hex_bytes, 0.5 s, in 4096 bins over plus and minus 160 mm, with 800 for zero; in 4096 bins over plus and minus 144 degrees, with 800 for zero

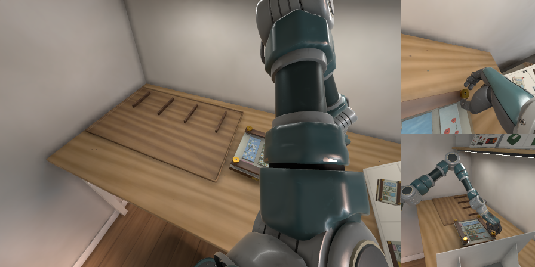R 458 486 386, 0 100 0, 92 0 40, 31, tips 15 24 125, 24 70 125, 7 70 125, -10 40 66, -22 39 59. Base. Head -38 46. Camera 558, 0 72 69, 100 0 0

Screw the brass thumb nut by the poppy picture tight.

80B8028018077FF66FAC8800800800800800800800800800800800800800800800800800800800800
